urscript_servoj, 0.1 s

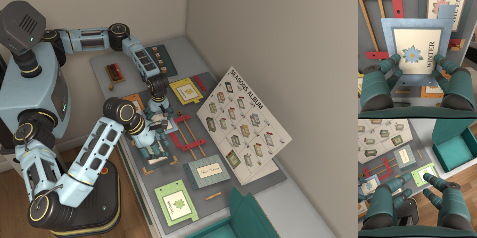R joints 109 74 -77 123 -95 97 -33, 462 -304 329, 49 -9 -87, -18 -98 0, 22, tips 19 -19 131, 19 19 131, -19 19 131, -19 -20 131. L joints 88 14 -93 82 -92 87 -96, 484 2 103, 0 1 -100, -96 -27 0, 64, tips 19 40 131, 19 -41 131, -19 -41 131, -19 40 131. Torso joints 668. Base. Camera 416 -797 1132, 12 60 -79, 99 -15 4
servoj([1.8952, 1.2905, -1.3458, 2.1414, -1.6539, 1.6974, -0.5787]) # right
rq_move(204) # right
set_thumb([0.019, -0.019, 0.131]) # right
set_index([0.019, 0.019, 0.131]) # right
set_middle([-0.019, 0.019, 0.131]) # right
set_ring([-0.019, -0.020, 0.131]) # right
servoj([1.5335, 0.2371, -1.6210, 1.4267, -1.6007, 1.5139, -1.6807]) # left
rq_move(108) # left
set_thumb([0.019, 0.040, 0.131]) # left
set_index([0.019, -0.041, 0.131]) # left
set_middle([-0.019, -0.041, 0.131]) # left
set_ring([-0.019, 0.040, 0.131]) # left
set_torso([0.668])
set_base([0.000, 0.000, 0.0000])

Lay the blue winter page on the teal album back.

servoj([1.8951, 1.2913, -1.3455, 2.1417, -1.6532, 1.6963, -0.5791]) # right
rq_move(205) # right
servoj([1.5234, 0.0029, -1.6175, 1.2407, -1.6075, 1.5072, -1.6263]) # left
rq_move(142) # left
set_thumb([0.019, 0.021, 0.128]) # left
set_index([0.019, -0.013, 0.126]) # left
set_middle([-0.019, -0.012, 0.126]) # left
set_ring([-0.019, 0.012, 0.126]) # left
set_base([0.000, 0.000, 0.0001])
